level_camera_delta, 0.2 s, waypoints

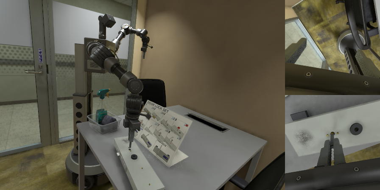R -17 437 700, 1 100 0, 42 0 -91, 7. L 19 30 1855, 0 100 0, -3 0 -100, 110. Base. Camera 1313, 3 26 97, 99 -10 0

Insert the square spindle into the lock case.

R500512500500500500493 L500500500 B500500500
